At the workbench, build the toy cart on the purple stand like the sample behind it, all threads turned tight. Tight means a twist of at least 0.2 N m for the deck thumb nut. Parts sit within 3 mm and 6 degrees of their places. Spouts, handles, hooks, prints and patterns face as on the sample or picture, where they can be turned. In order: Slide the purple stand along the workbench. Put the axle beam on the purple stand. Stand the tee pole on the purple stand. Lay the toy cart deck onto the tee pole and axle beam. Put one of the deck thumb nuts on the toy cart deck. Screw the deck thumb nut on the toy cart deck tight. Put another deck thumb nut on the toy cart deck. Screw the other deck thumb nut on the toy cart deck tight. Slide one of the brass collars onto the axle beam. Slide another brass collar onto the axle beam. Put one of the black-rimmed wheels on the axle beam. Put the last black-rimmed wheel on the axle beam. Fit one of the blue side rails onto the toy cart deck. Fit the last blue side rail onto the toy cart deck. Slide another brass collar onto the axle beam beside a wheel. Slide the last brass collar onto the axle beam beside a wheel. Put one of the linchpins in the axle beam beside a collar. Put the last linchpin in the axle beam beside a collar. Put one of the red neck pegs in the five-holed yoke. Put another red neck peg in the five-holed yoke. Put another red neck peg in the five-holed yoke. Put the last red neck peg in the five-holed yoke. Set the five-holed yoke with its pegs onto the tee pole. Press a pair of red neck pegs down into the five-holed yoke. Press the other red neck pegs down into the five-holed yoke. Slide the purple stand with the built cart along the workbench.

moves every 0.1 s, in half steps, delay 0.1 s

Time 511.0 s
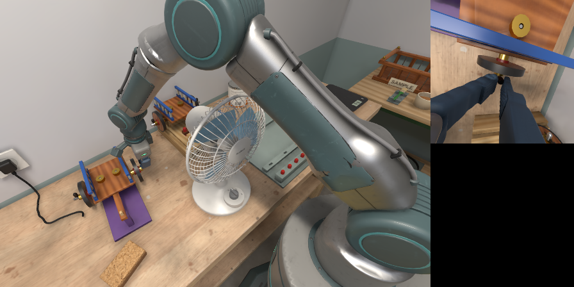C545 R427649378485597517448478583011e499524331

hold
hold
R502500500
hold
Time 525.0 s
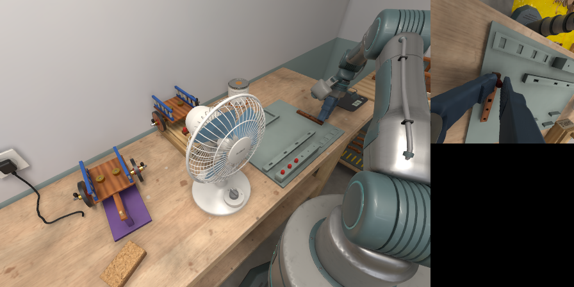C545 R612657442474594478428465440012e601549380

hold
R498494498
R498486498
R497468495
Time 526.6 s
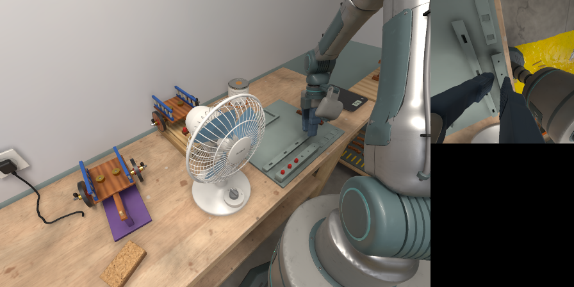C545 R581640396508595470522469408018e572508354

R442510415500440502500
R457526437500456502500
R479544466500478502500
R496550491
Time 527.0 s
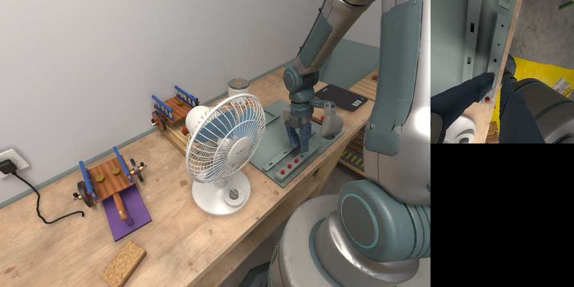C545 R570641381519595476556469423017e562501345

R502542500
R500524500
R500512498500500500500
hold
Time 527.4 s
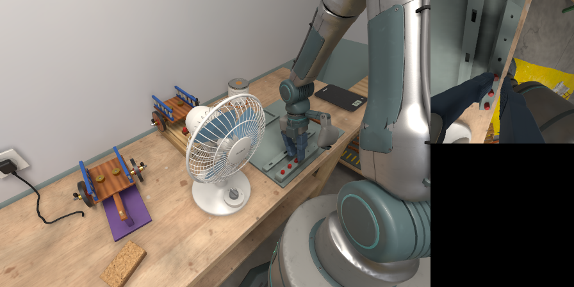C545 R569650379520595476561469427018e561505351

hold
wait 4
R500514498
R500526498
R500530498
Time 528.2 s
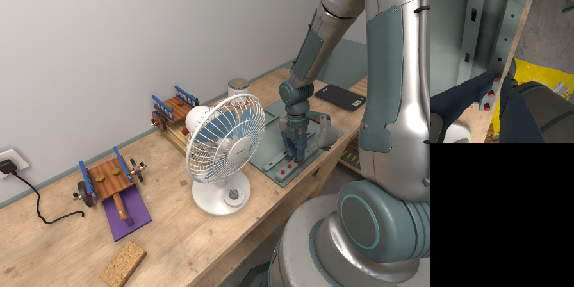C545 R569651379520595476561469427018e561506352

R500526498
R501516496
hold
hold
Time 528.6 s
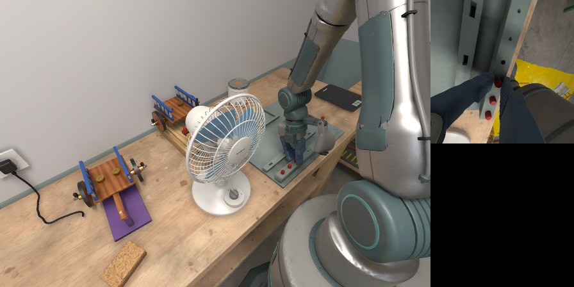C545 R569656379520595476561469427017e560509356

R500502498500500500493
hold
hold
hold
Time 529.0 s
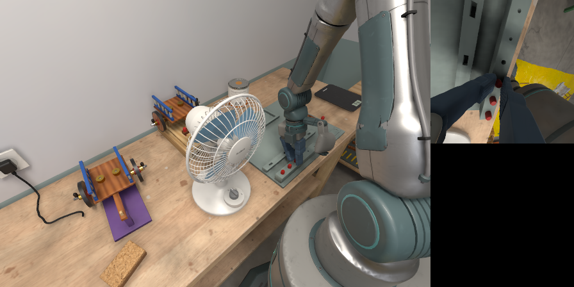C545 R569656379520595476561469427013e560509356

hold
hold
R500486498
R500470498
R501456496
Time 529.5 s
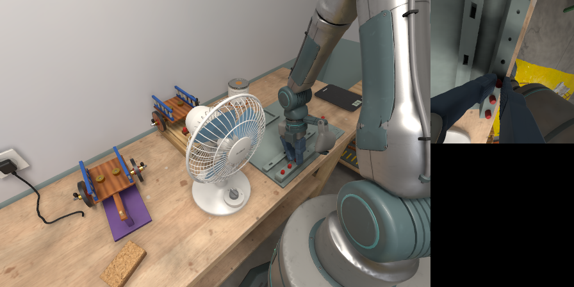C545 R569654379520595476561469427012e560508355

R502450500500502500500
R514446522500516500500
R529448546500532500500
R545464574500552500500
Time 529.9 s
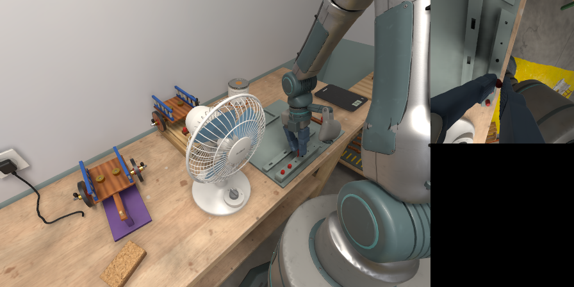C545 R570644382518595475555469423012e562503348

R556480595498564500500
R563494609498572500500
R565500611500576500500
R565502611500576498500
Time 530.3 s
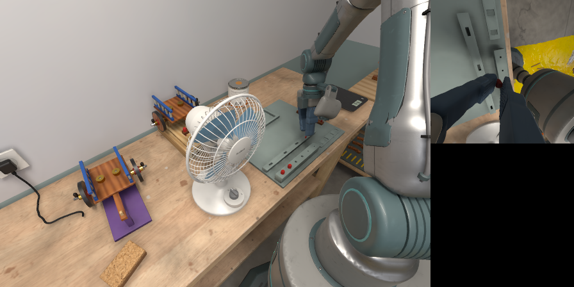C545 R582639402505595469516468406012e572508355

R567502612500576498500
R565502611500574498500
R561504608502572498500
R556508603502568498500
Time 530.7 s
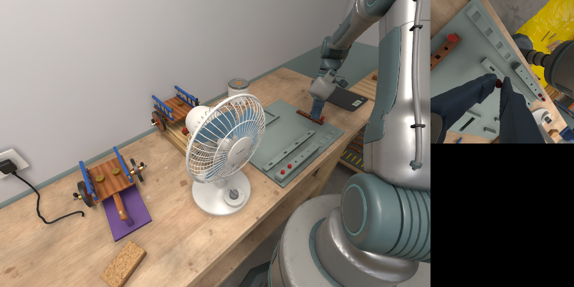C545 R594639422490595469471467410012e584522368

R554512594502562500500
R549520583502554500500
R538532566502544498500
R520544539502526498500
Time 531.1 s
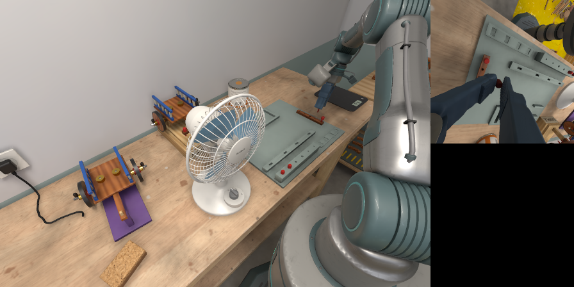C545 R606642444477594477432467434012e594538377

R507552514
R500544500
R498532498
R498516498
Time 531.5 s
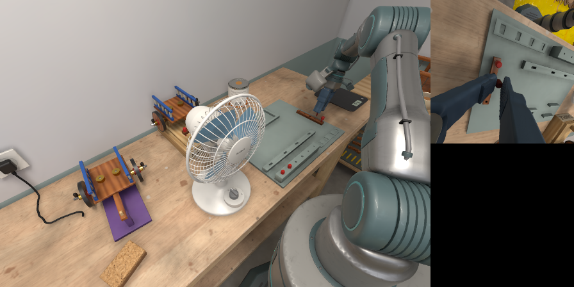C545 R608651447475595479427468440012e597548380

hold
hold
hold
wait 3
R498506498
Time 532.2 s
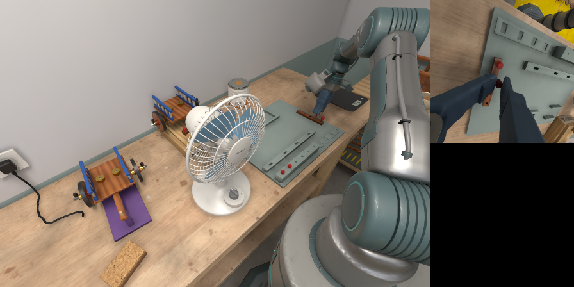C545 R607652447476595479427468439012e597548380

R498510498500498502500
R498510498
hold
hold
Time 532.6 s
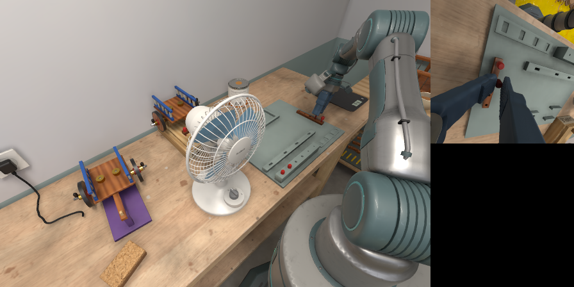C545 R607654447475594479428467439012e597550381

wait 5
R499504496
R499508496
R498514498
R500516498
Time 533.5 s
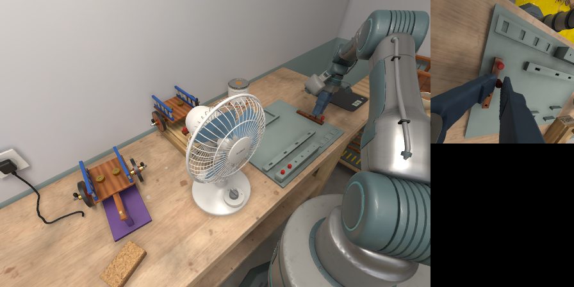C545 R607654447475594479428467439012e597550381

R500518498
R501518496
R499516496
R499510496
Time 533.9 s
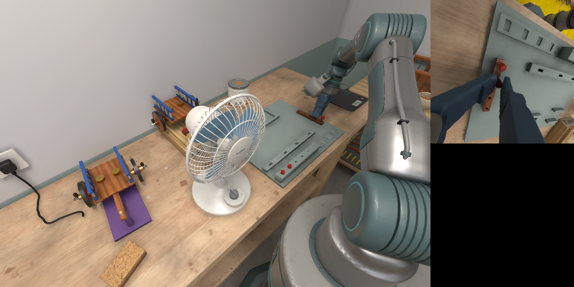C545 R607656447475594479428467439012e597551382

hold
hold
R498508498500500500505
hold
hold
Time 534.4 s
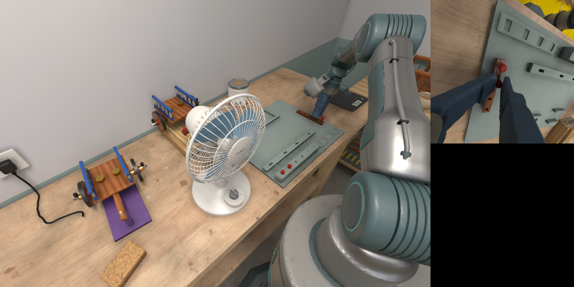C545 R607657447475595479428467439013e597552382

R501504496
R501496496
R499486496
R497468495
